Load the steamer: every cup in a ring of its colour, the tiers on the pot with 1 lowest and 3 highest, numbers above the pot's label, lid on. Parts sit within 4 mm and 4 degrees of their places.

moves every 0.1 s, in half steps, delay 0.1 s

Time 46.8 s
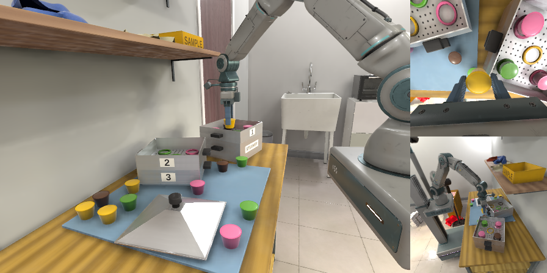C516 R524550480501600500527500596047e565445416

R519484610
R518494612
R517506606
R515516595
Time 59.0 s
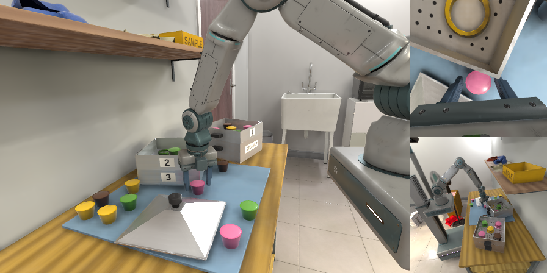C516 R489590417494598517594500533063e529461370

R500500500500500500483
R500500500
hold
hold
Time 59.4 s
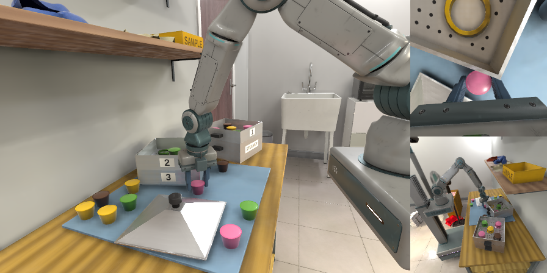C516 R489590417494598517594500533047e529461370

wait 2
R500478500e508490488
R504456501e519474484
R526438498500496500500
R549432500500490500500
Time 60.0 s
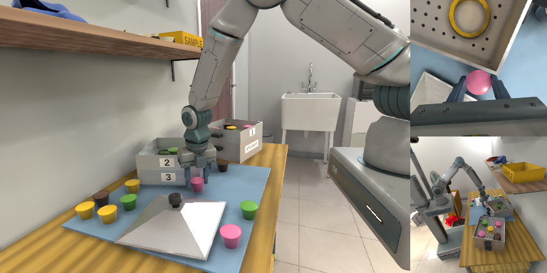C516 R489586417494598517594500533047e531458369

R560426512500486500500
R561422528500484500500
R548422550498482499500
R530428569498482499500
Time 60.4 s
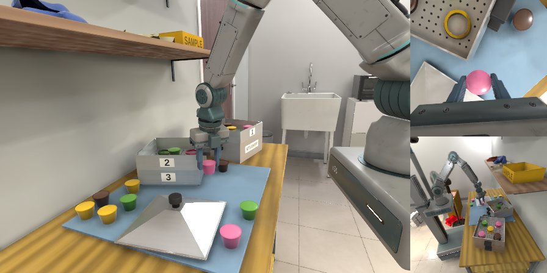C516 R500571419492598516591500541047e543444370

R506440587500482500500
R487454596500482500500
R471468599500482500500
R461480599500482500500
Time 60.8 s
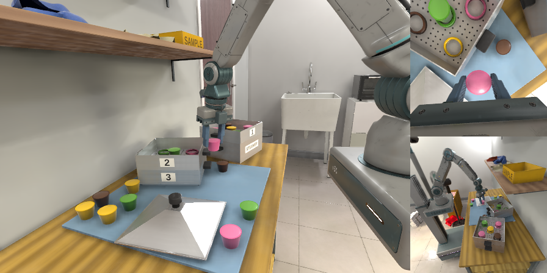C516 R503558436490598515585500553047e551439380

R448492596500482500500
R442500594500484500500
R439508584500486500500
R443510575502488501500
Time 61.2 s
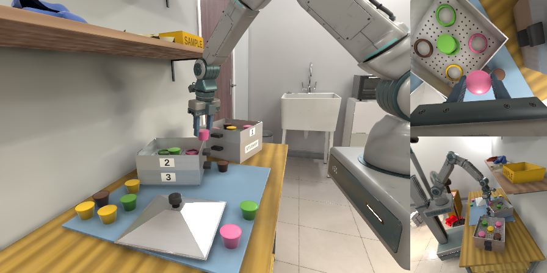C516 R494555456489599513578500563047e546447393

R452512559502490501500
R462510544502492501500
R479506524
hold
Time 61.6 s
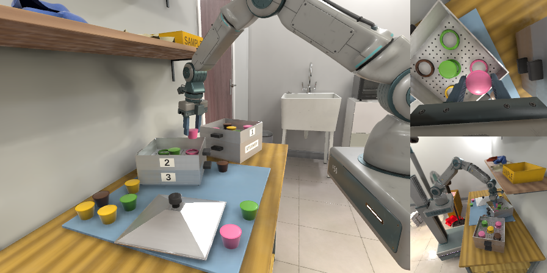C516 R484558469489599513573500569047e540457402

R501500498499500502500
R501500498
R500500500
R500502500
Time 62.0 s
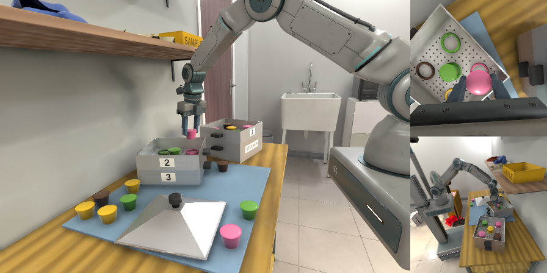C516 R483558470488598512572500569047e540458403

R500526500
R502552501
R502568501
R502564501
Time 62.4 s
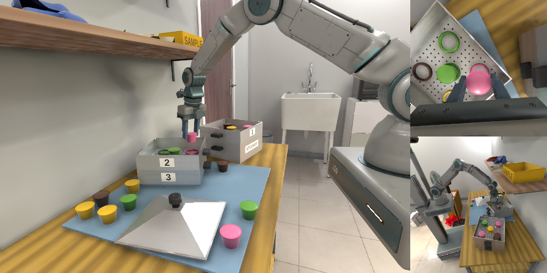C516 R483563470488598512572500569047e539461404

R501546498
R498526499500500500516
hold
R500502500
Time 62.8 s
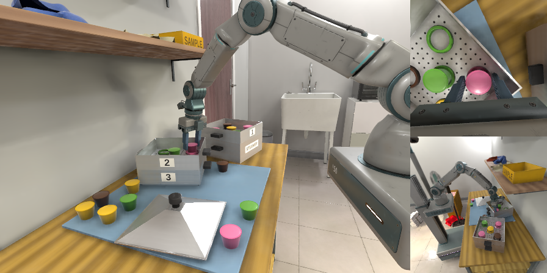C516 R483573470488599512572500569063e536466407

hold
hold
hold
R500480500
R503458499
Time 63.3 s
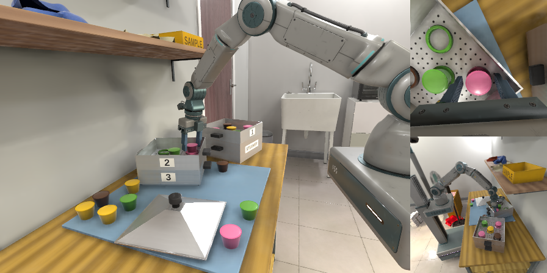C516 R483574470488599512572500569063e536466407

R518440495502498501500e520458478
R538438490503496502500
R565446484505494506500
R587460480509492508500
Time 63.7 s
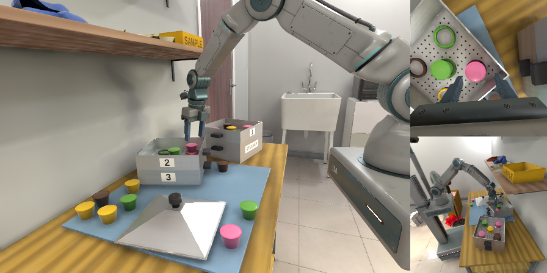C516 R488562469486598514571500571063e540458403

R599482476510492510500
R597502472509490511500
R585534471510488514500
R570560473511488515500
